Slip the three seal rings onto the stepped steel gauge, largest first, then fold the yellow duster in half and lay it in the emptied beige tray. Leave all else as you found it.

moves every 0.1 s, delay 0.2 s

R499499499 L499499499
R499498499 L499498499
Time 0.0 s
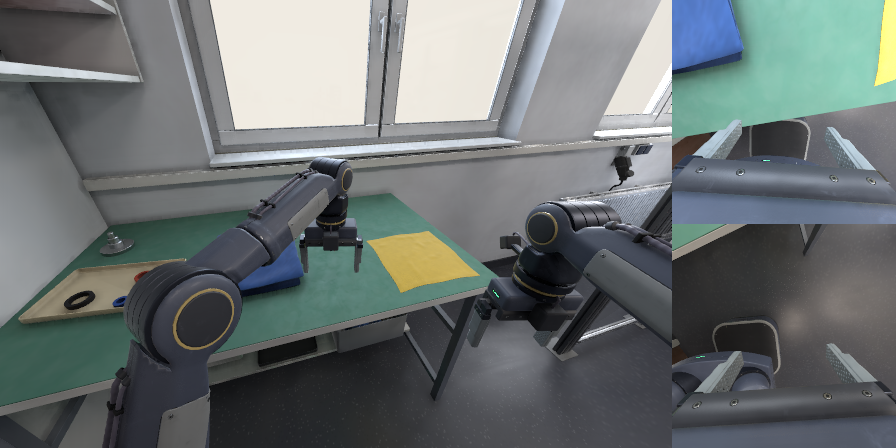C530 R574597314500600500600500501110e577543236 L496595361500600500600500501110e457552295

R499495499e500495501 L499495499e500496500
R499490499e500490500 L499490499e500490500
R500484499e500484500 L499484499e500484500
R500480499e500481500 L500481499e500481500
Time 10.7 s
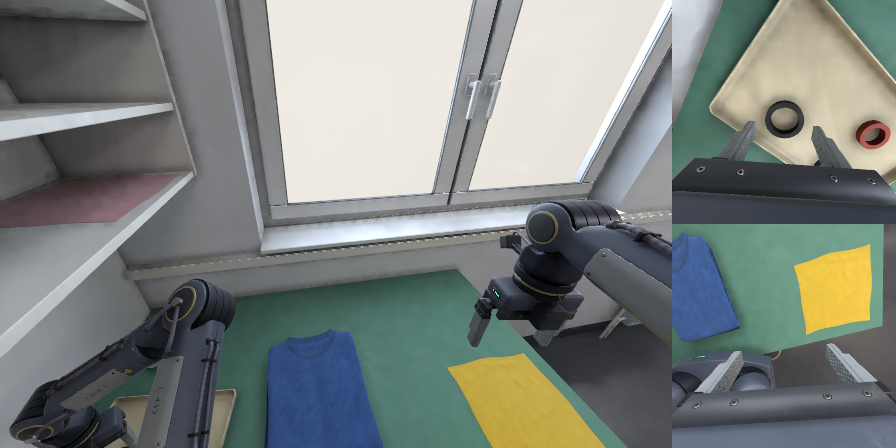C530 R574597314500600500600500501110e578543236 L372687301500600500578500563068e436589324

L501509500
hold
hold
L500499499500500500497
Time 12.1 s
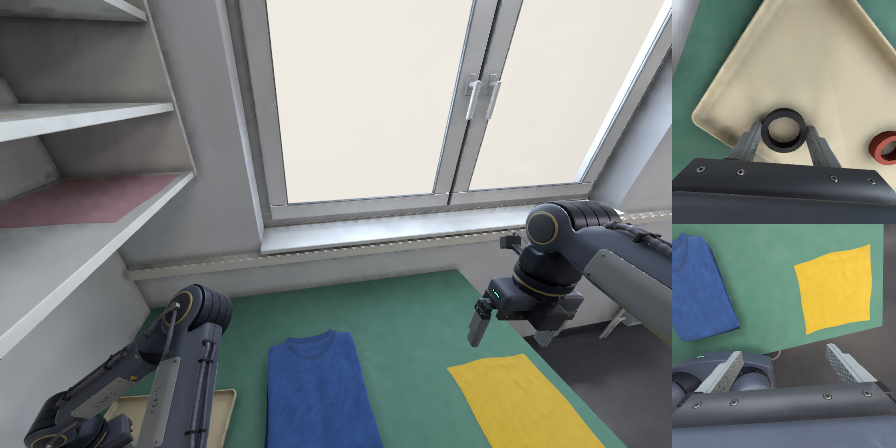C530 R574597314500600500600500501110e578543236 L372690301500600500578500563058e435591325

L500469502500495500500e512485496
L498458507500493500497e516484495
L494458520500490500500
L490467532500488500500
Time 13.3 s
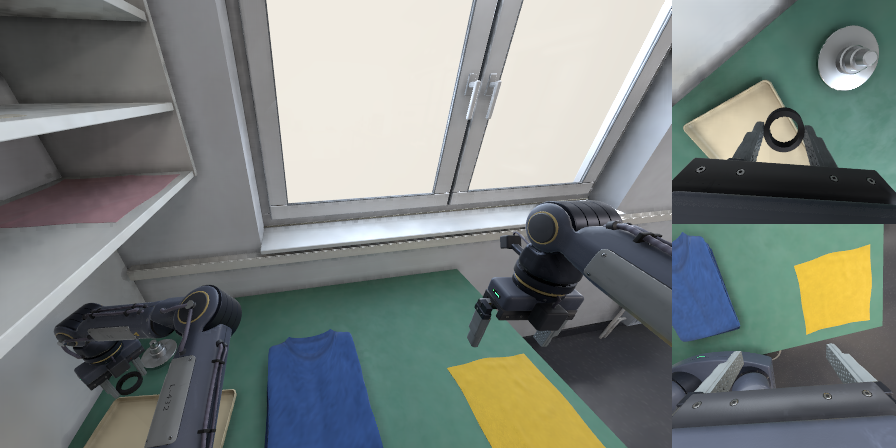C530 R574597314500600500600500501110e577543236 L361669340500600499546501589052e436596327

L485501549501488500500e471521499
L486500544501489500500e470519496
L490500533501492501500
L493499522501495501500
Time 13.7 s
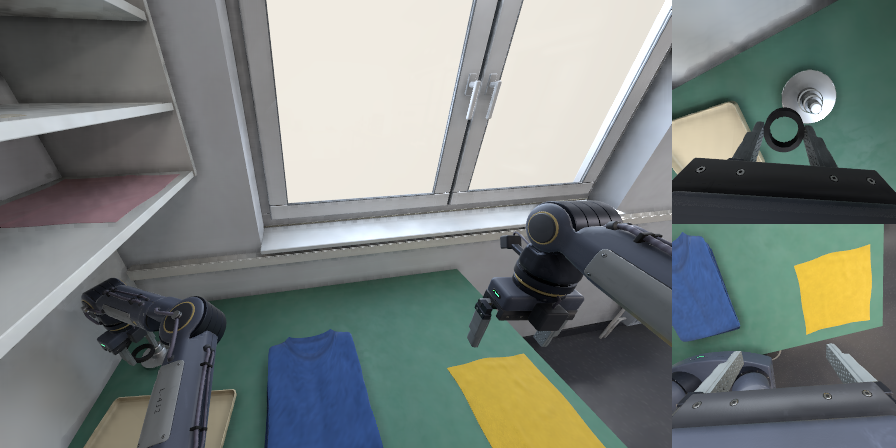C530 R574596314500600500600500501110e578543236 L355670362500600499528501596052e425604327

L496499511
L499499503501499500500
hold
L501498499501500500500
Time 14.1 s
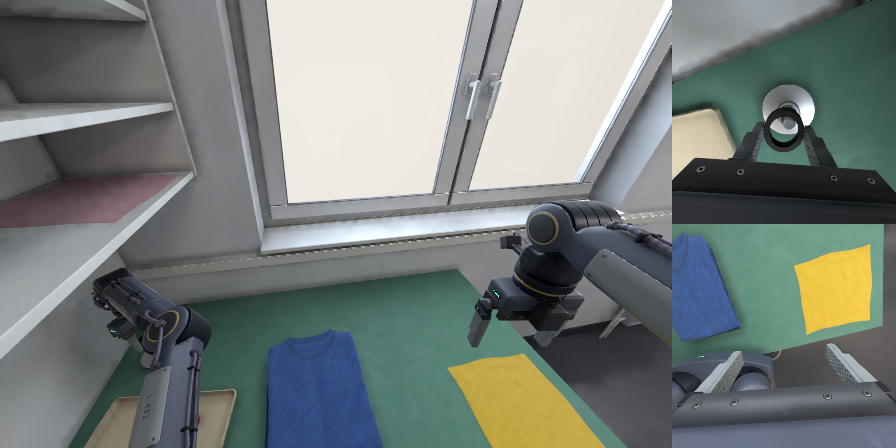C530 R574597314500600500600500501110e578543236 L354670366500600499525501597052e420607325

L500498499
L500500500
L500505503
L501511505
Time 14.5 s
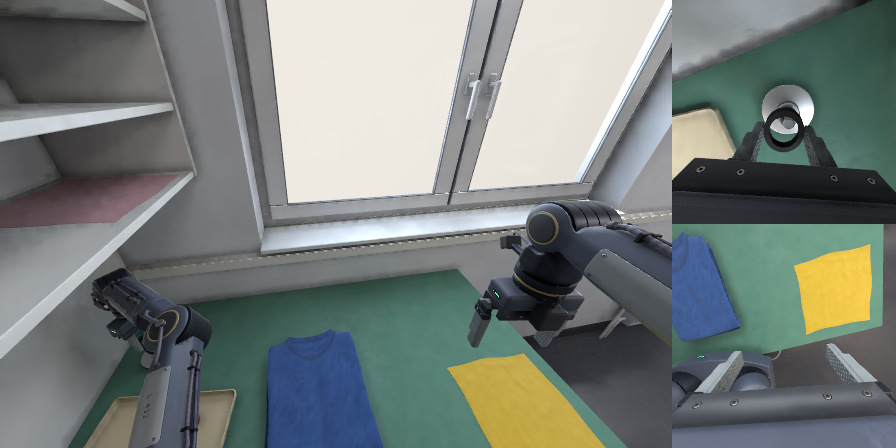C530 R574597314500600500600500501110e578543236 L353670366500600500525500597052e420606326

L501518504
L501524501
L501524499
L501519499
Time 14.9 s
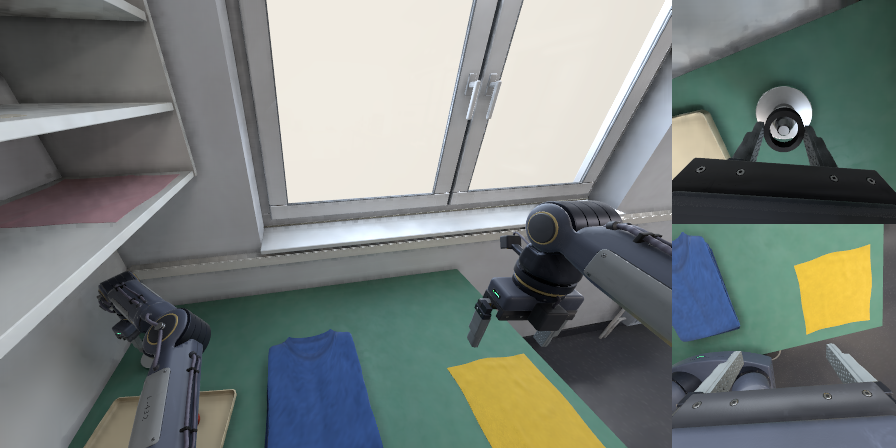C530 R574597314500600500600500501110e578543236 L354677368500600500525500597053e419610326

L500513499
L500511499
L500510499
L501509499e501509501
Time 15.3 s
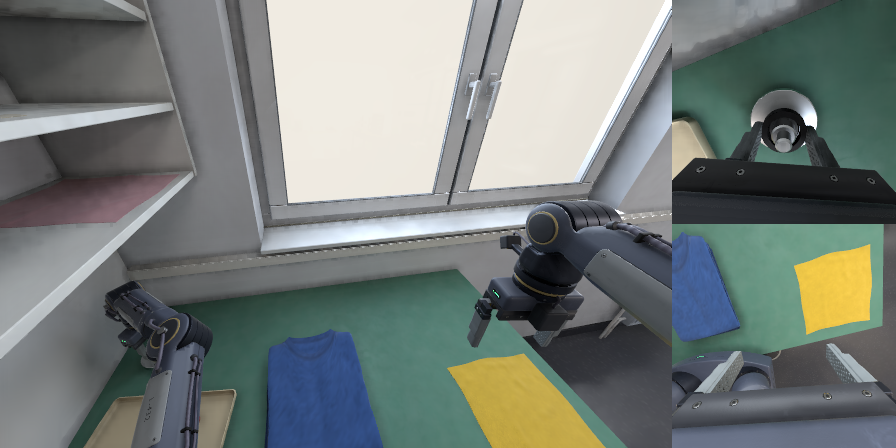C530 R574597314500600500600500501110e578543236 L354684368500600500525500597056e419614326

L501505499500500500508
L500501499500500500508
hold
L500498499500500500508
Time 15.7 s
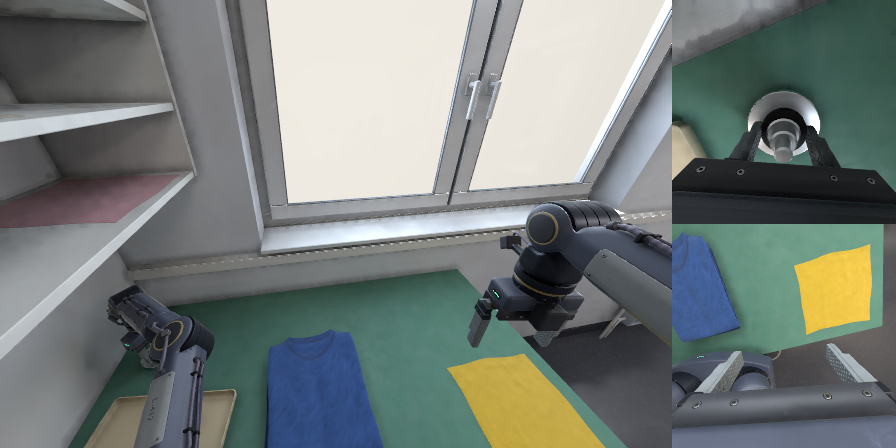C530 R574597314500600500600500501110e578543236 L354687368500600500525500597057e419616326

hold
L501499499500500500508
hold
L501499499500500500508
L500499499
hold
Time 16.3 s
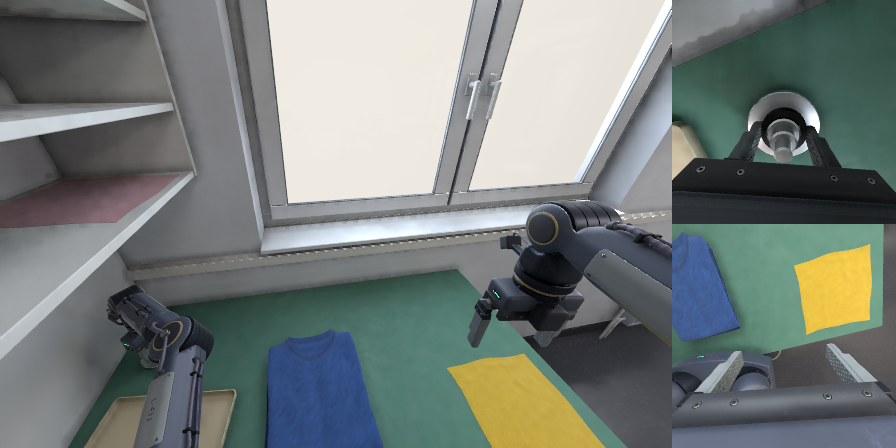C530 R574597314500600500600500501110e578543236 L354687368500600500525500597058e419616326

L500499499500500500516
hold
hold
hold
hold
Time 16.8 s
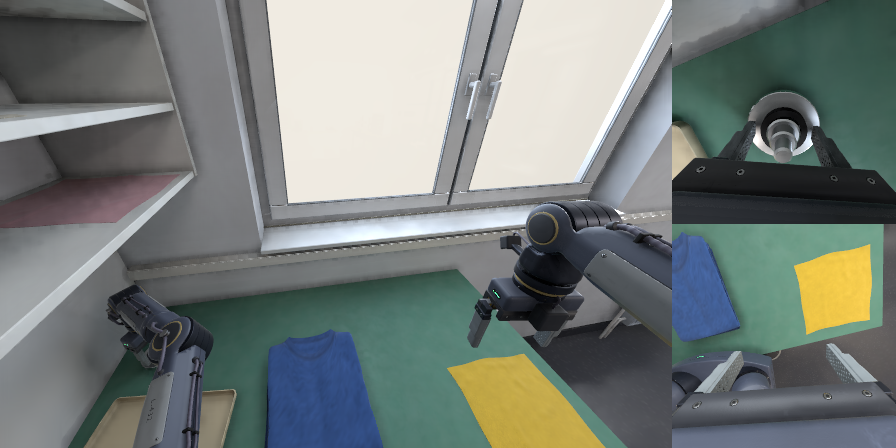C530 R574597314500600500600500501110e578543236 L354687368500600499525500597074e418616326

hold
L501491499
L501481499
L502467498
L505458494501500500494
L516461484e528473505
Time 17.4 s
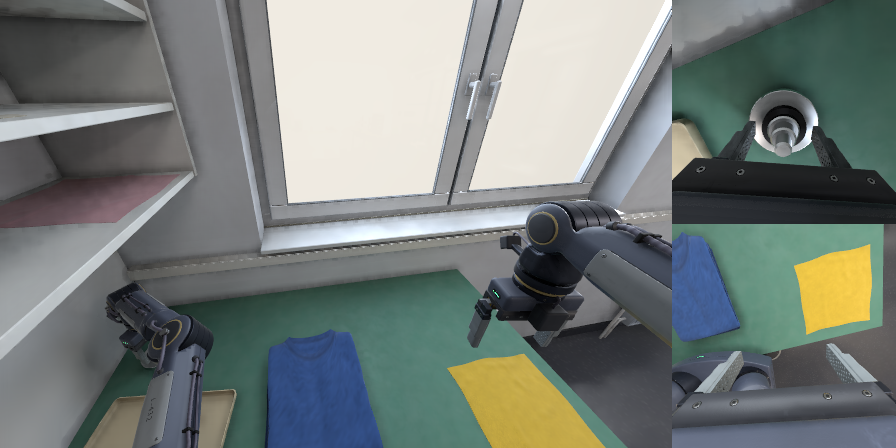C530 R574597314500600500600500501110e578543236 L354682368500600500525500597074e419612326

L528475473500500500500
L536491467
L539502463
L540509461
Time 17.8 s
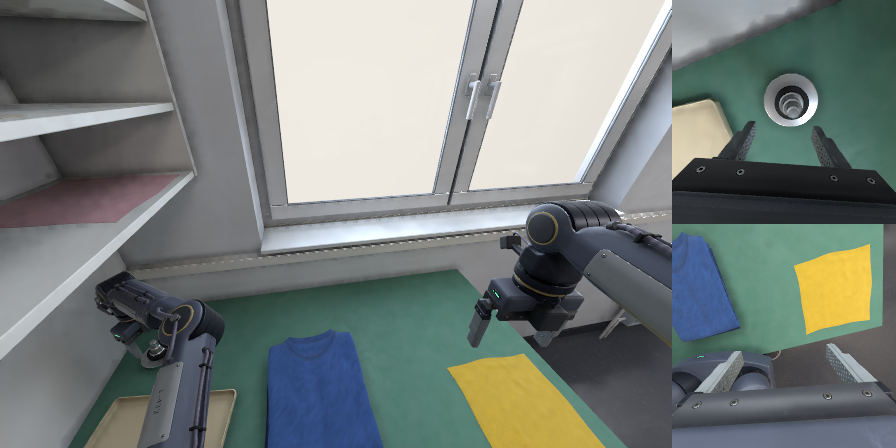C530 R574597314500600500600500501110e577543236 L363669359500600501525499597068e435601328

L540510461e545491499
L539510462e542494497
L539510463e539494495
L538510463e537492493
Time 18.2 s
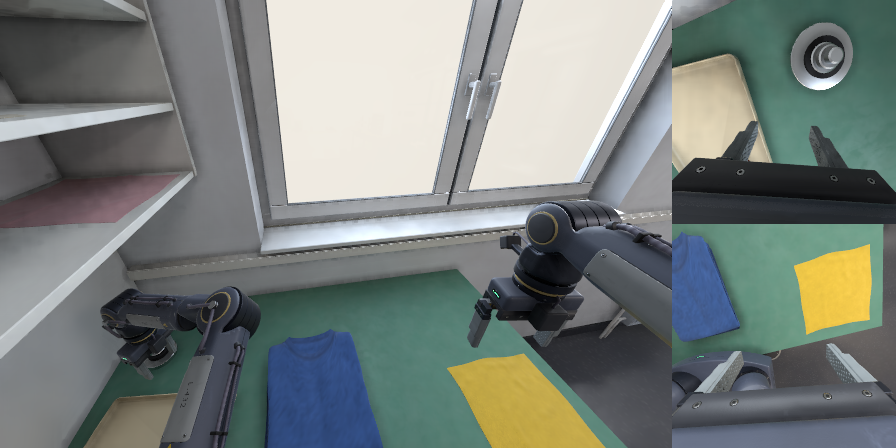C530 R574597314500600500600500501110e577543236 L377672345500600501525499597068e454595327

L538510462e535493492
L537510463e533494491
L535509466e530495490
L526506474e523497492
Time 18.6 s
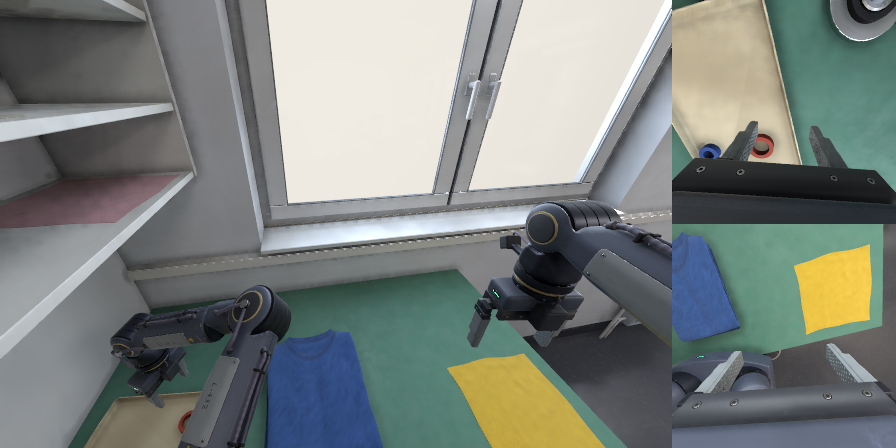C530 R574597314500600500600500501110e577543236 L393677330500600501525499597068e468592324

L516504484
L508502492
hold
hold
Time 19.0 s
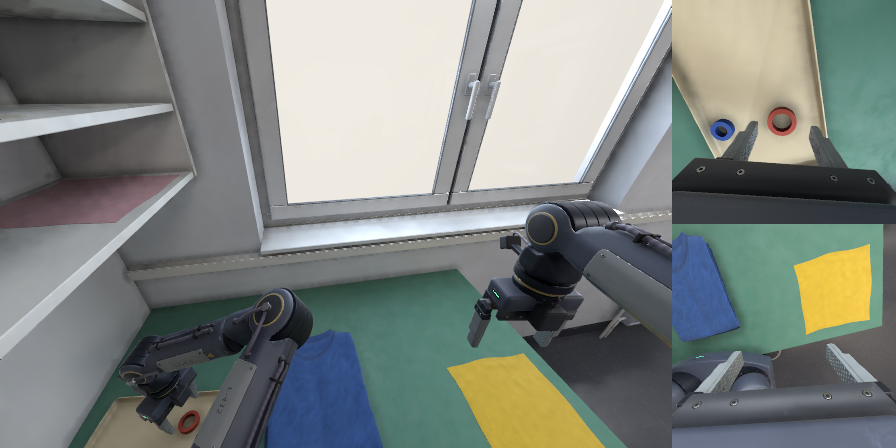C530 R574597314500600500600500501110e577543236 L403679321500600500525500597068e475591321

L499499499
hold
hold
hold
L499500499
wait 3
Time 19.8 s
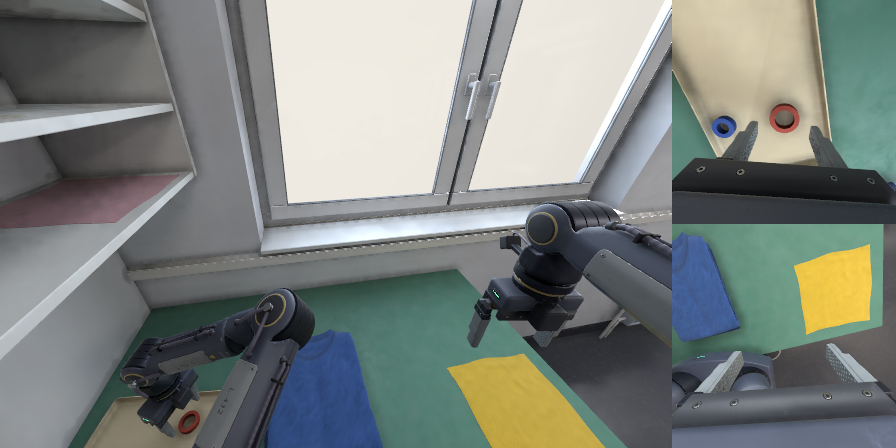C530 R574597314500600500600500501110e577543236 L403679321500600500525500597068e475591321

L500505500500500500487
L500511500
L499518500
L499521499
L500519499
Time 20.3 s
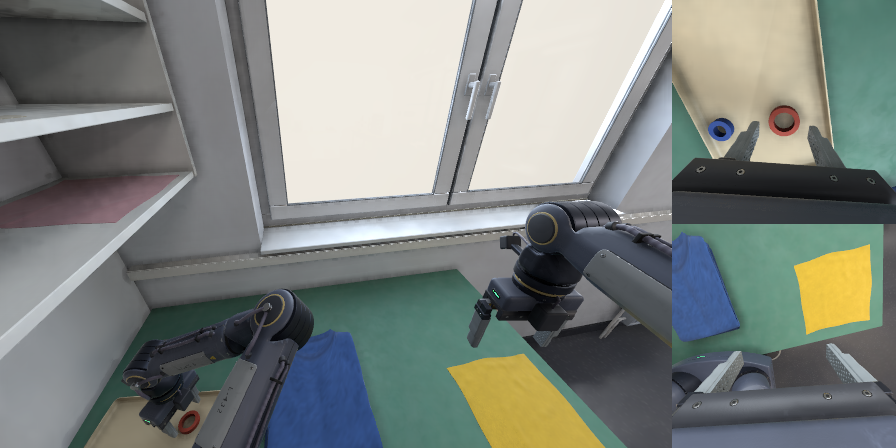C530 R574597314500600500600500501110e577543236 L403684321500600500525500597055e474593323

L500514499e499511504
L500507499
L500502499
hold
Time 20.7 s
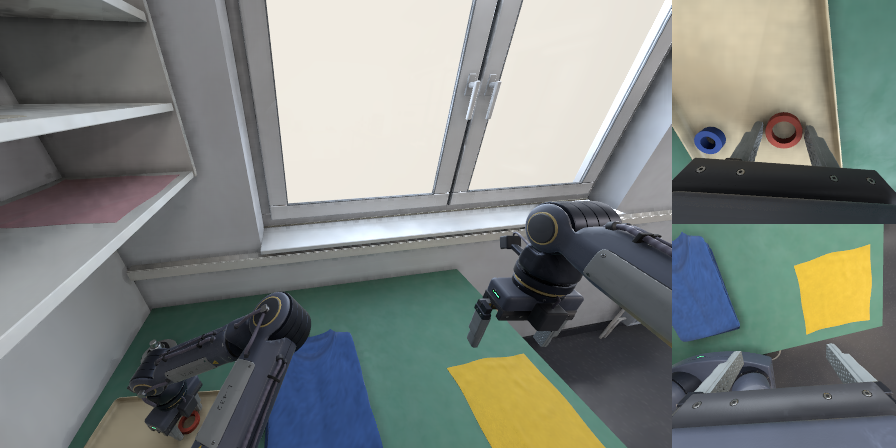C530 R574597314500600500600500501110e577543236 L403690321500600500525500597055e473597324

hold
L500500499500500500497
L500500499500500500496
hold
L499499499500500500497
hold
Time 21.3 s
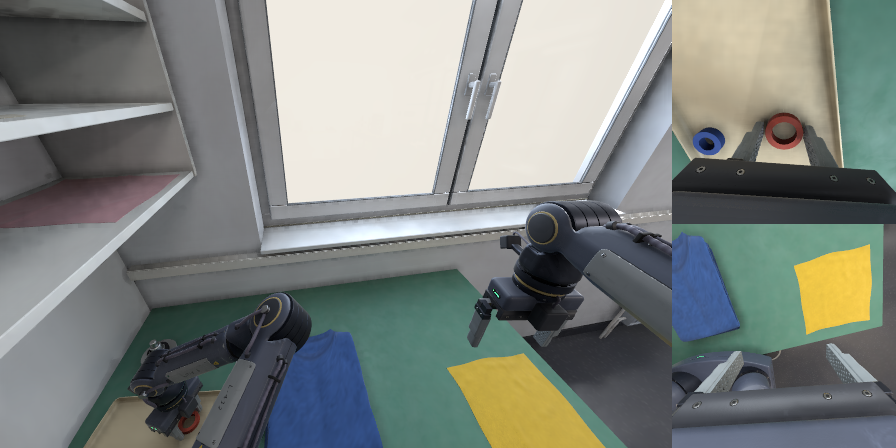C530 R574597314500600500600500501110e577543236 L403690321500600500525500597051e473597324

L499499500500500500497
L500495500
L500488499
L499476500
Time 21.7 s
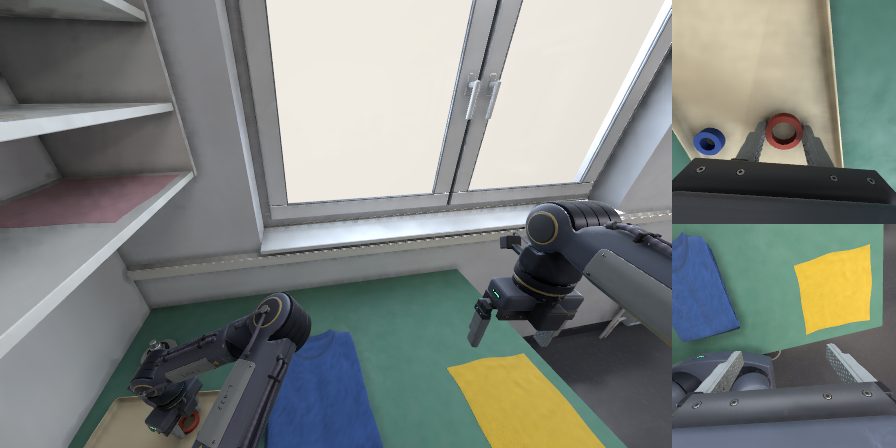C530 R574597314500600500600500501110e577543236 L403690321500600500525500597046e473596324

L497463502500500500497e505481491
L490458509500500500496e500483493
L480462518500500500508e488488499
L469473527e476496506
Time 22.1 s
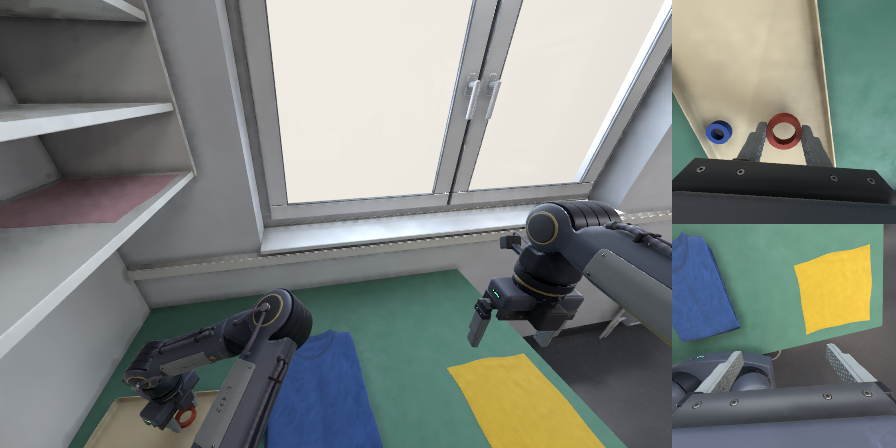C530 R574597314500600500600500501110e577543236 L402678322500600500525500597044e474589321

L463486532500500500508e467505511
L461497535e463511512
L460500536501500500500e459514512
L461501535e459515510
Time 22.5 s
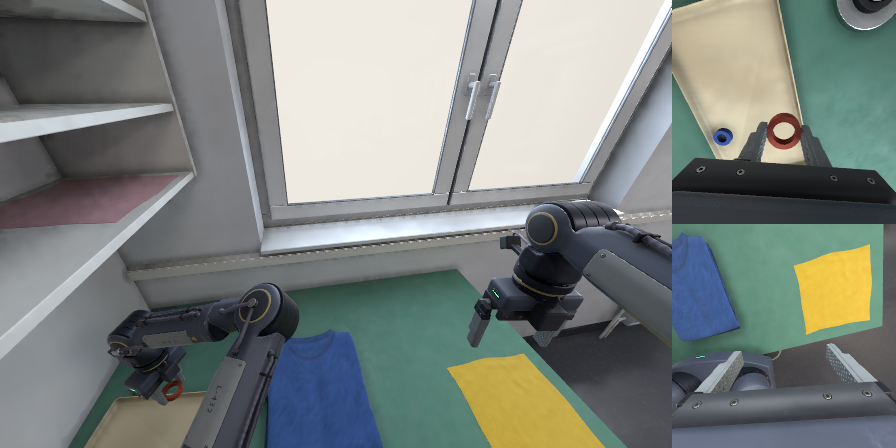C530 R574597314500600500600500501110e577543236 L389669334500600499525501597043e462591325

L460501536e458516508
L461501537e456517505
L461501537e453518502
L461501536e451519499
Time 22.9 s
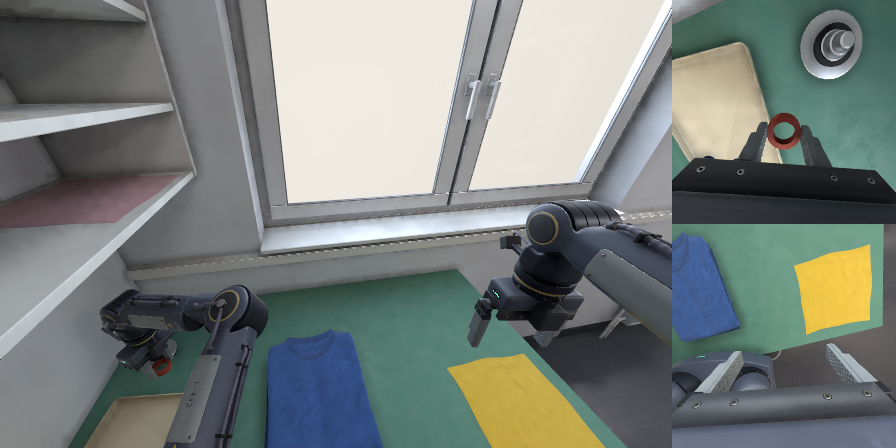C530 R574597314500600500600500501110e577543236 L373669349500600499525501597043e445597328

L463501534e449521496
L470501528
L478501520
L488500512
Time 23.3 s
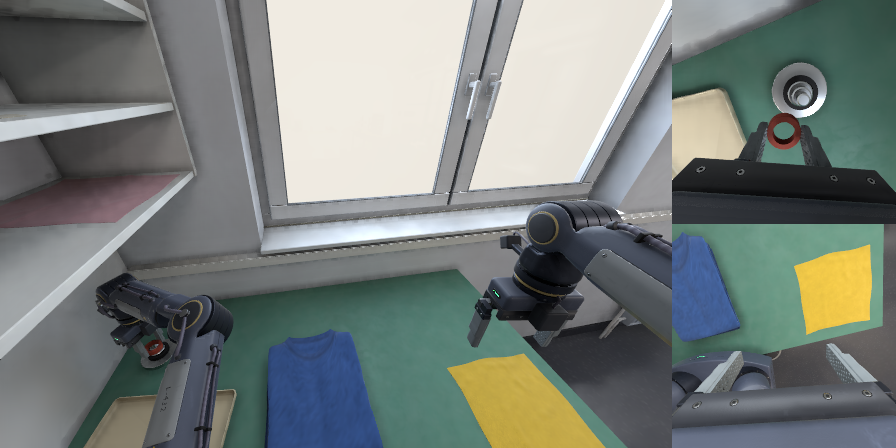C530 R574597314500600500600500501110e578543236 L358670363500600499525501597043e425605327

L496499505
hold
hold
hold
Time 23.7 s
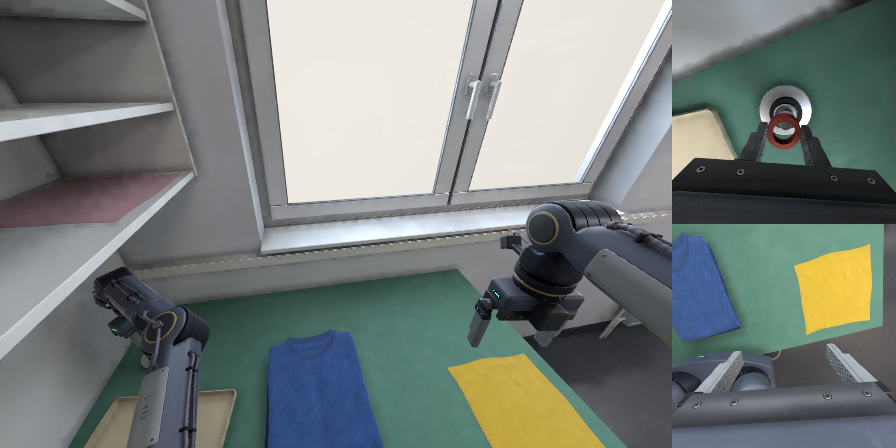C530 R574596314500600500600500501110e578543236 L353670368500600500525500597043e419607325

hold
hold
hold
L501499499
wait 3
L501506500
L501514501
L501519500
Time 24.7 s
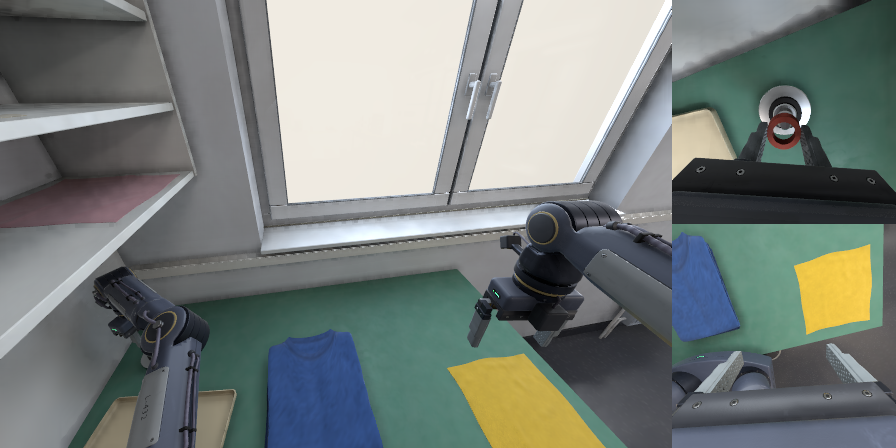C530 R574597314500600500600500501110e578543236 L353672368500600500525500597043e419607325

L501518499
L501516499
L501512499
L501511499500500500508
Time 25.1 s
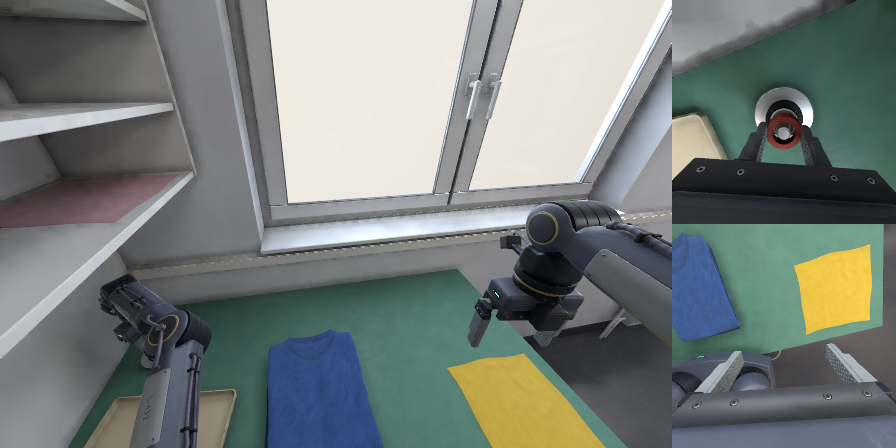C530 R574597314500600500600500501110e578543236 L354678368500600500525500597044e419611326

L500509499
L500505500501500500508
L501501500
L501499499500500500508
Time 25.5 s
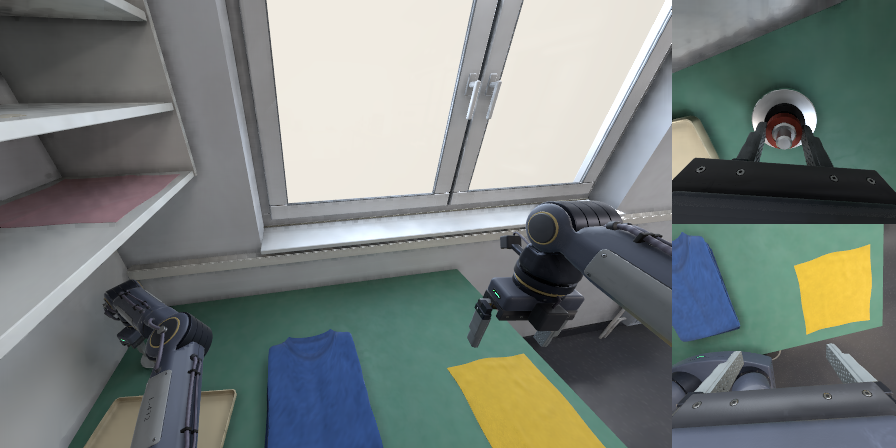C530 R574597314500600500600500501110e578543236 L354682368500600500525500597046e419613326

hold
hold
L501499499500500500508
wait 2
L500499499500500500516
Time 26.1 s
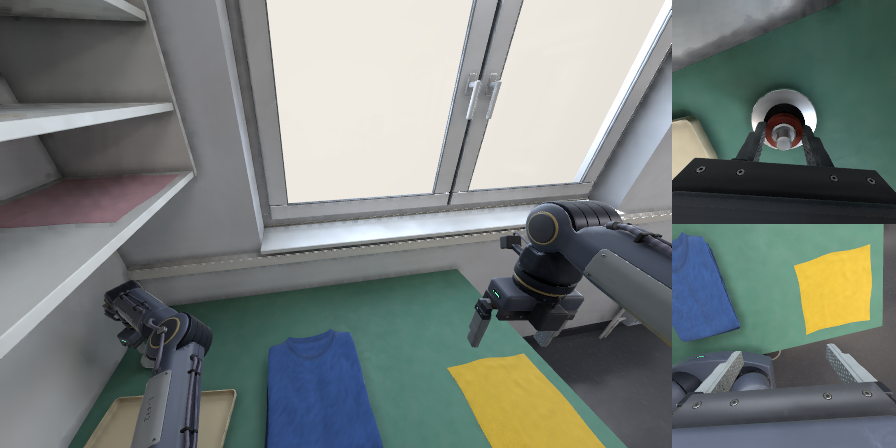C530 R574597314500600500600500501110e578543236 L354682368500600500525500597047e419613326

hold
hold
hold
hold
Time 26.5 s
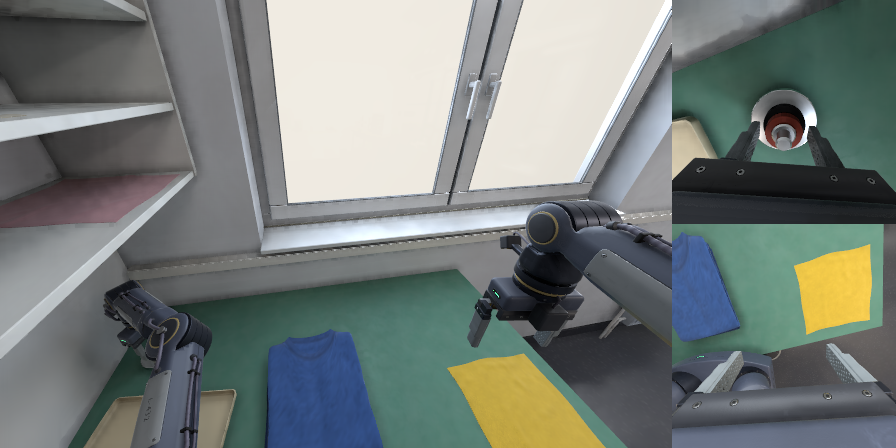C530 R574597314500600500600500501110e578543236 L354682368500600500525500597063e419613326

hold
L501490499
L502480498500500500488
L506468492500503500500e512483502
L511464483500506500500e523476503
L520473471501511500500e536472505
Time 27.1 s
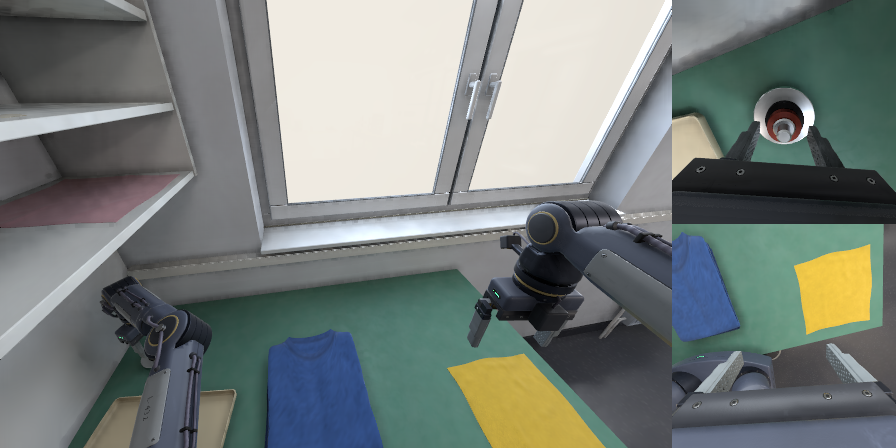C530 R574597314500600500600500501110e578543236 L355676367500600500527500596059e421609326

L528488459500515500500e544474505
L532501454499517500500e545479503
L532506452499518500500e541481500
L532508452499518500500e537481497
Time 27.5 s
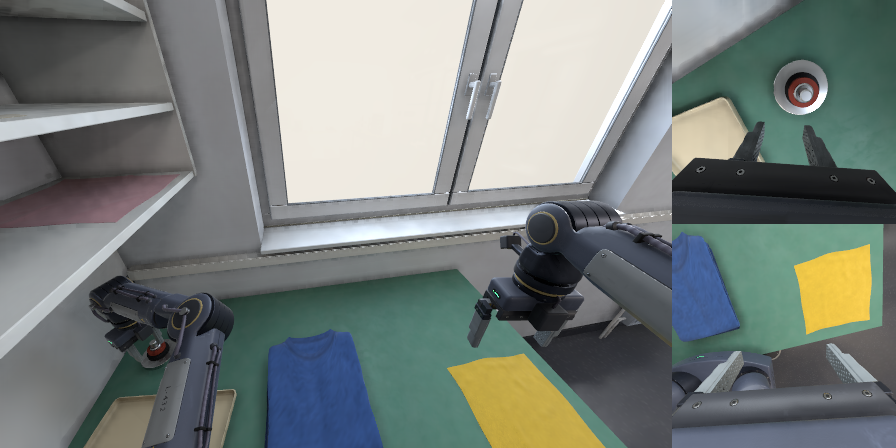C530 R574597314500600500600500501110e577543236 L366670350500600501547499588051e437598328

L531508453499517500500e532482495
L532508452499518500500e529483493
L531508452499518500500e526484492
L531508452499518500500e523484491
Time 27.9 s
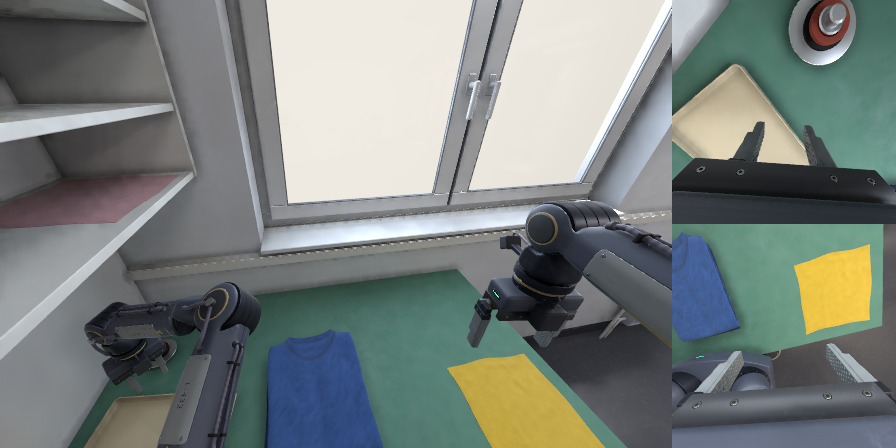C530 R574597314500600500600500501110e577543236 L377673334500600500565500576051e451590326

L531507454500517500500e520482490
L532508453500518500500e517483490
L530508454499517500500e514484490
L529508455499517500500e511485490
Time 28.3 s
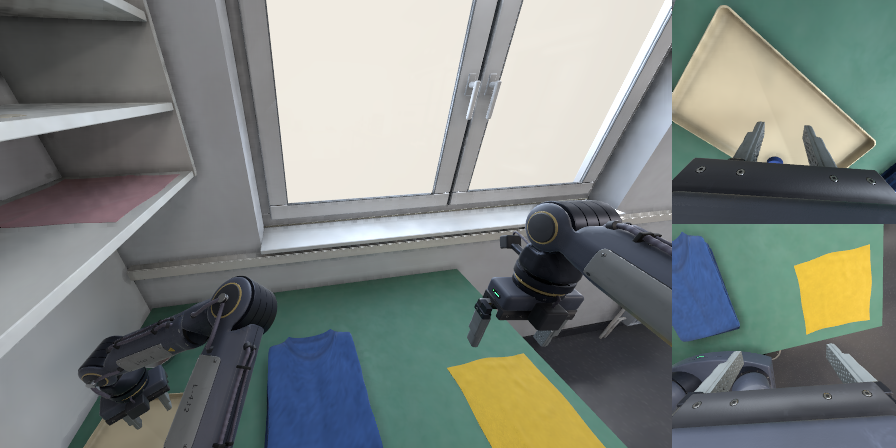C530 R574597314500600500600500501110e577543236 L390676315500600501582500557051e459582321

L527507459499515500500e507486490
L521505468499512500500e504490492
L514503479499508500500e502494495
L507501489e501498498
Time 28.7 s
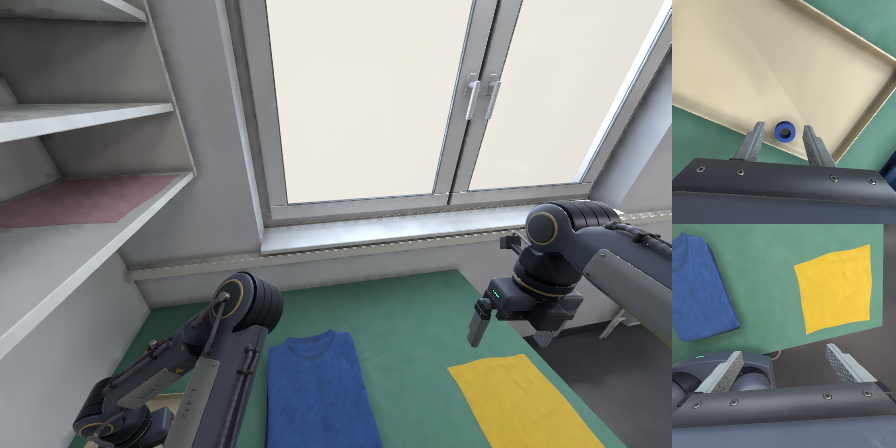C530 R574597314500600500600500501110e577543236 L401679298500600500592500538051e462576317

L502500496500501500500
hold
hold
hold
hold
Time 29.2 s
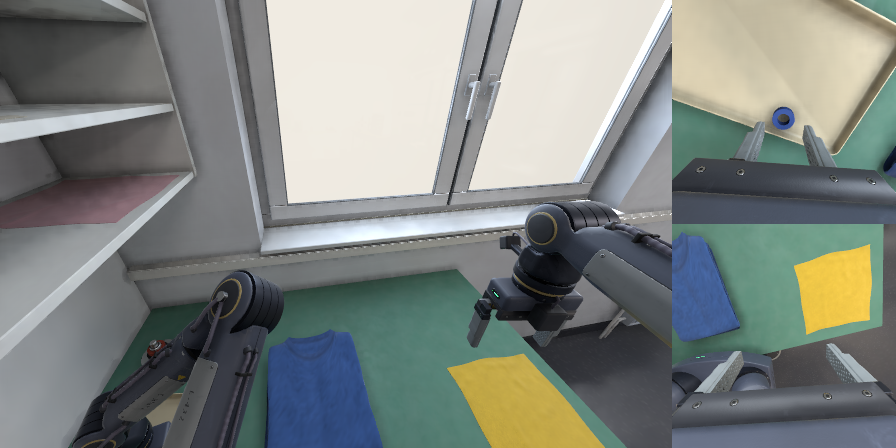C530 R574597314500600500600500501110e577543236 L403679296500600500594500535051e463575317

L499500499
hold
L499500499
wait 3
L500505500500503499493
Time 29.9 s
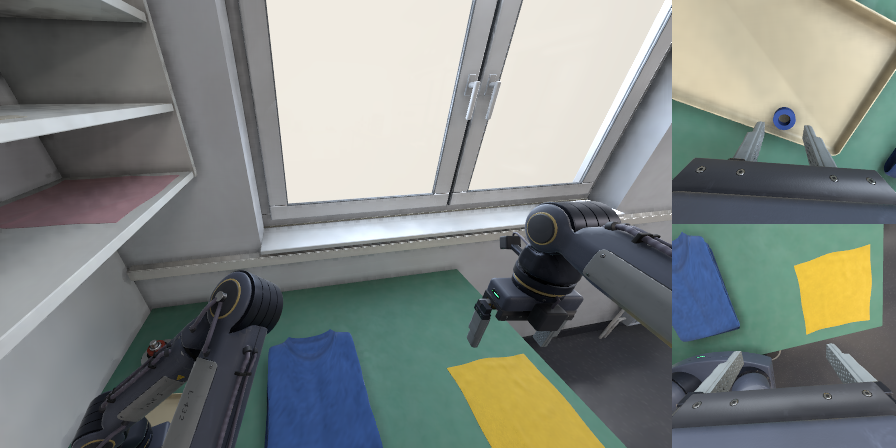C530 R574597314500600500600500501110e577543236 L402680296500600500594500535051e462576317

L500511499500506499500
L500518499500506500500
L500522499500505500500e490515510
L500520499e492515510
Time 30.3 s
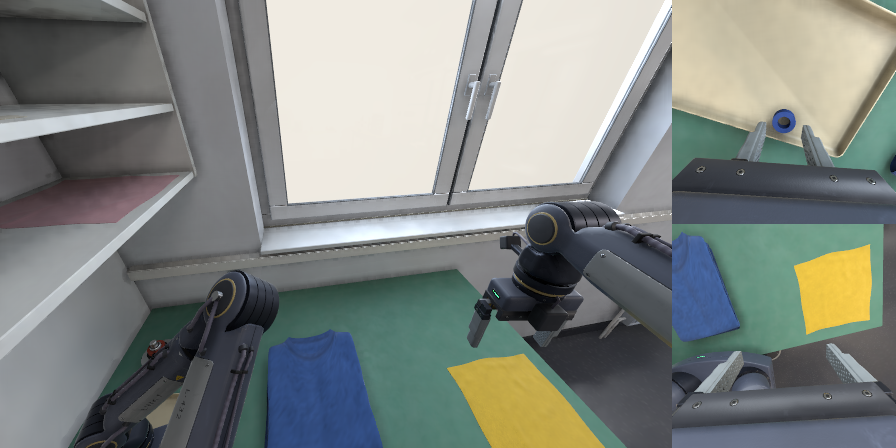C530 R574597314500600500600500501110e577543236 L402684296500600500596500529044e459577318

L500514499e494510506
L500506499
hold
hold
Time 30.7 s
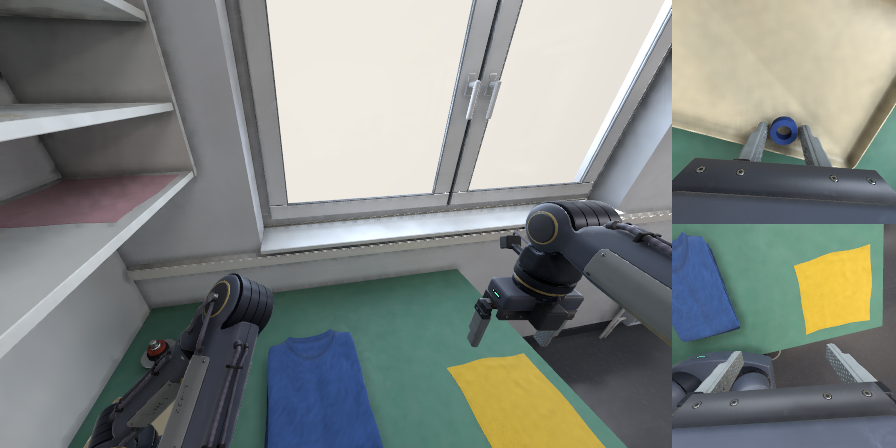C530 R574596314500600500600500501110e577543236 L402690296500600500596500527044e457581321

hold
L500500500500500500497
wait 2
L499499499500500500496
L499499499500500500497
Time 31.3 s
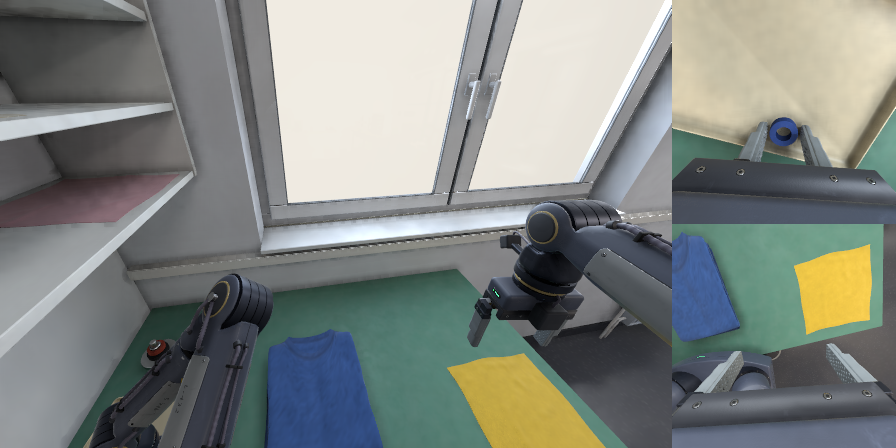C530 R574596314500600500600500501110e577543236 L402690296500600500596500527042e457581321

hold
L500500499501500500497
hold
hold
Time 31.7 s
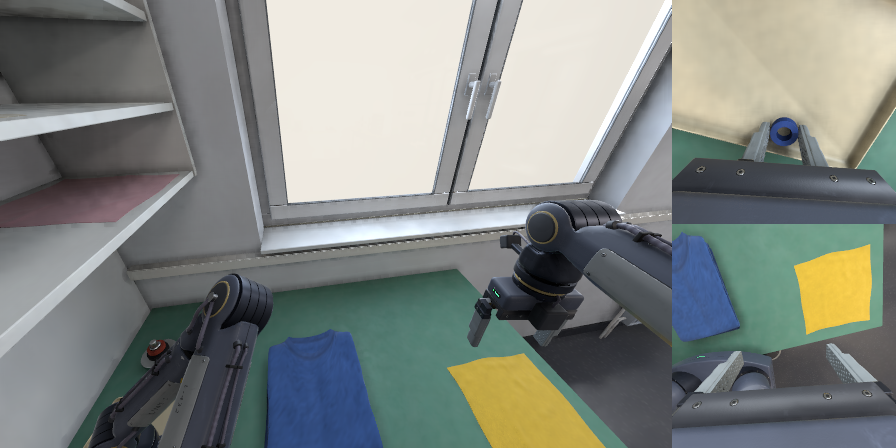C530 R574596314500600500600500501110e577543236 L402690296500600500596500527036e456581321

L500500499500500500497
hold
hold
L500495499500499500500
L500486499500497500500
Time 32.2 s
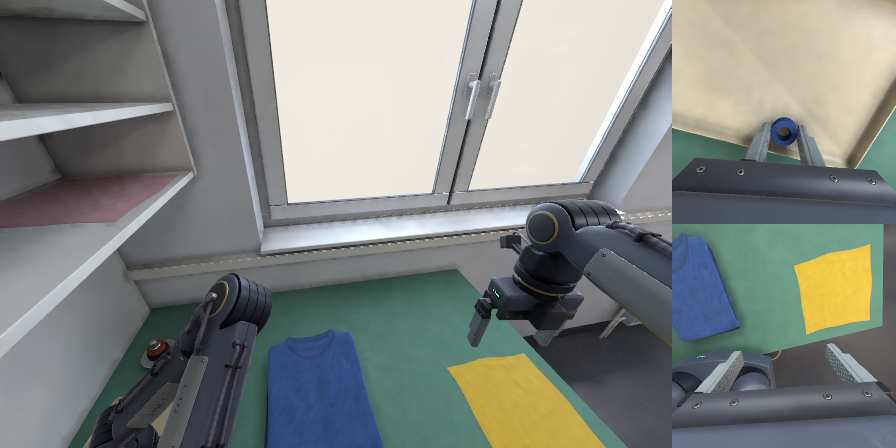C530 R574596314500600500600500501110e577543236 L402690296500600500596500527034e456581321

L498473501500494500500
L496459505500490500500e523482486
L490456514500486500500
L482463527500482500500
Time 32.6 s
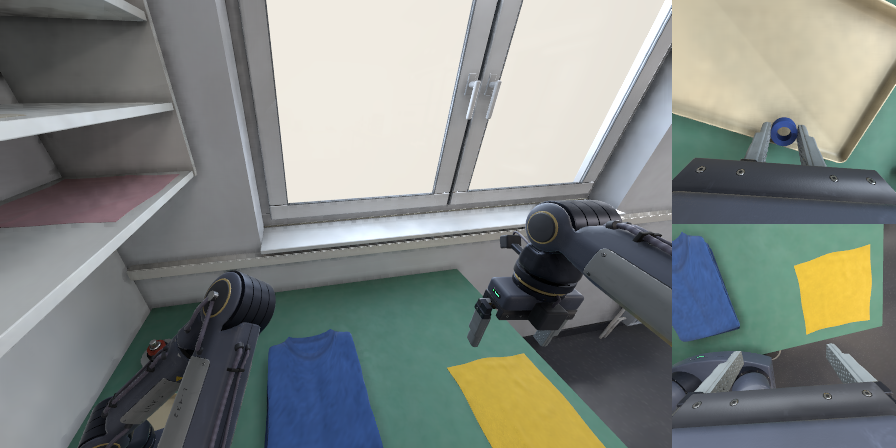C530 R574596314500600500600500501110e577543236 L401677297500600500593500537034e461575317

L473477537500481500500e500510507
L468489544499482500500e489520515
L467498546500483500500e482523517
L467500548501483500500e478523516
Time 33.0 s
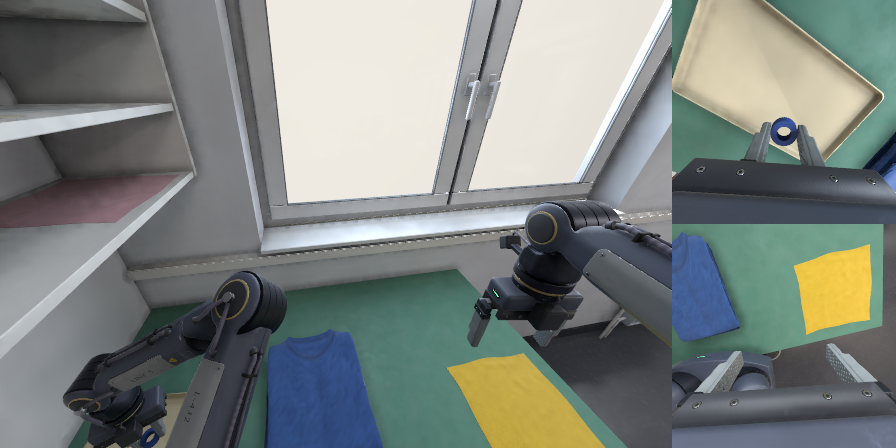C530 R574597315500600500600500501110e577543236 L392669311500600500582500557034e463578318

L467501548501483500500e475523515
L466501548501483500500e472524514
L467501547501483500500
L466501548501483500500
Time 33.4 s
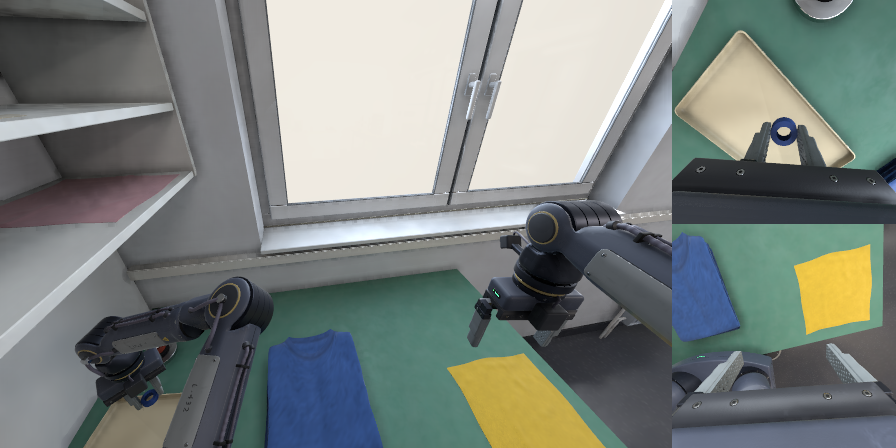C530 R574597314500600500600500501110e577543236 L379669330500600499566500575034e453588325

L466500548501483500500e464524507
L467501547501483500500e462526505
L468501546501483501500e459525502
L468500545501484501500e455523497
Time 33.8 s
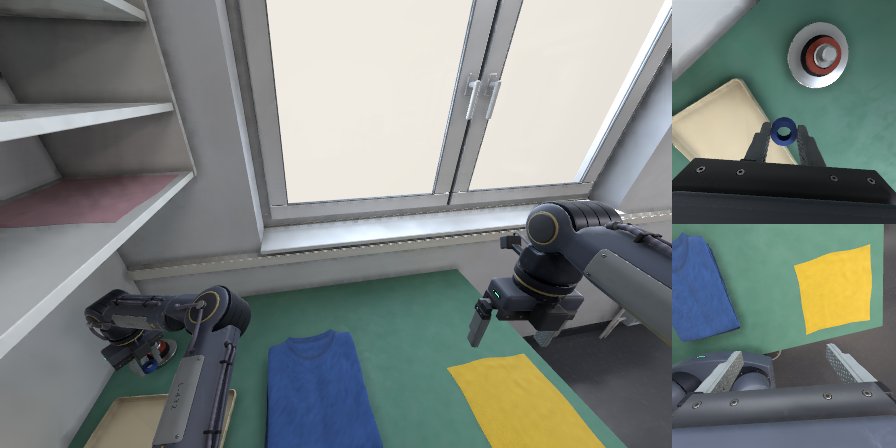C530 R574597314500600500600500501110e578543236 L365670350500600499545501589034e439597328

L473500538501486500500e454522494
L480501528501490500500
L489500516502494500500
L496499507
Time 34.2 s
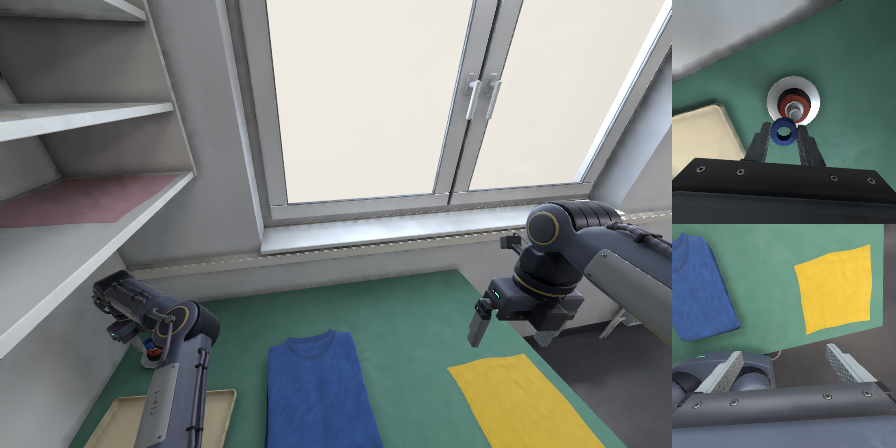C530 R574597314500600500600500501110e578543236 L354670366500600498527502596034e421606326

hold
hold
hold
hold
hold
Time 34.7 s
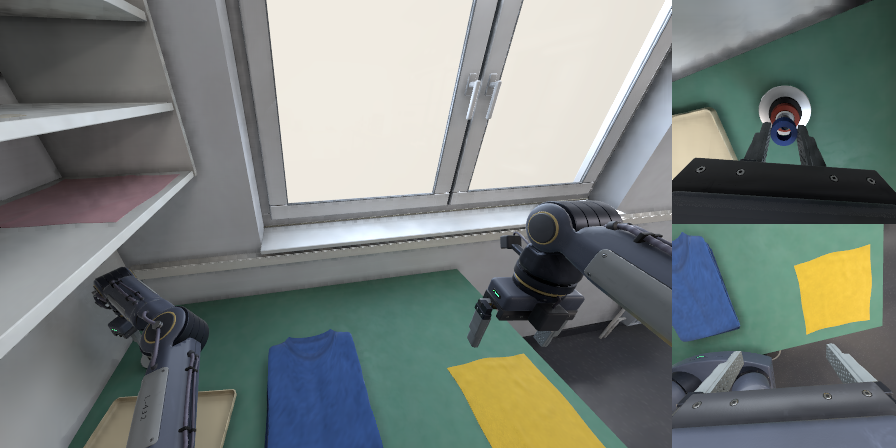C530 R574596314500600500600500501110e578543236 L353670368500600500525500597034e419607325

L501498499
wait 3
L501505500
L502511500
L502513500
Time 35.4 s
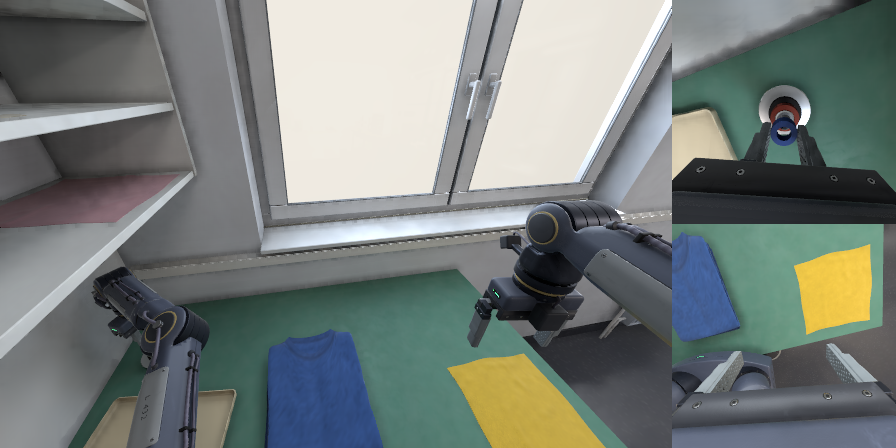C530 R574596314500600500600500501110e578543236 L353670368500600500525500597034e419607325

L501512499
L500511499
L500511499
hold
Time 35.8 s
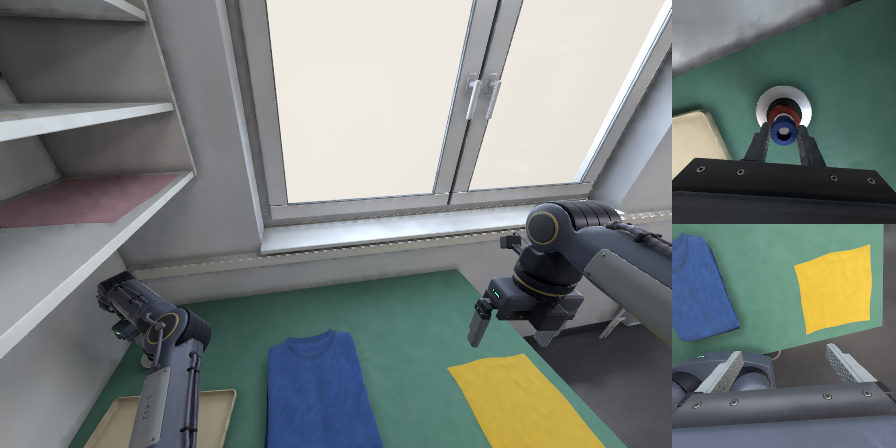C530 R574596314500600500600500501110e578543236 L354675368500600500525500597034e419610326

L501502499
hold
hold
L501500499500500500515
hold
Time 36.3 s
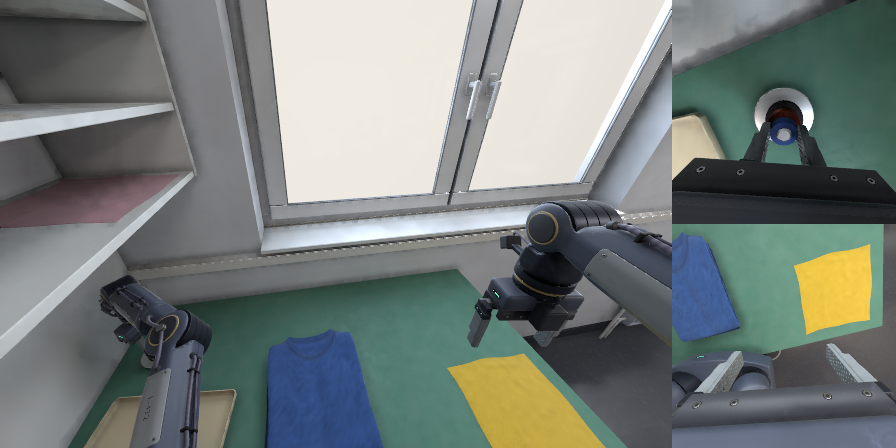C530 R574597314500600500600500501110e578543236 L354678368500600500525500597035e419610326

hold
hold
hold
hold
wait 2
